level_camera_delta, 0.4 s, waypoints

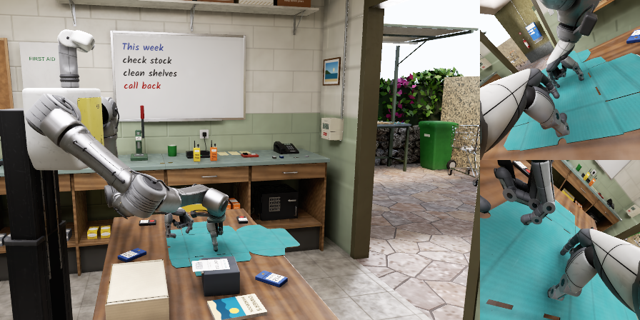R -102 601 1496, 5 100 2, -10 -1 100, 54, tips 11 2 133, 16 96 135, 7 47 78, -11 44 70. L -230 559 1475, 24 97 -5, -88 19 -44, 22, tips 15 -24 122, 17 -79 123, 7 -47 81, -11 -43 72. Base. Camera 619, 0 17 98, 100 0 0

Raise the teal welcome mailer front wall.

R499518497499500501498t500504500i500501500m500500500r500500499 L481505495500500500501t500501500i500500500m500500500r500500500 B500500500
